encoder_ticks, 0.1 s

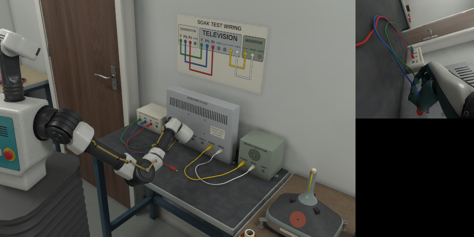R joints 27 40 85 83 -56 -85, 620 -375 839, 66 2 -75, 36 87 34, 1, tips 19 34 106, 19 55 111, 7 45 62, -10 44 56, -22 42 51. Torso joints 272. Base. Camera -819 -883 1703, 85 29 -44, 32 -95 0
2357,2498,3012,2991,1411,1078,1,19,34,106,19,55,111,7,45,62,-10,44,56,-22,42,51,272,0,0,2048

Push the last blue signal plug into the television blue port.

2384,2487,2980,2988,1397,1063,0,19,47,99,21,40,101,7,45,62,-11,44,56,-22,42,51,272,0,0,2048
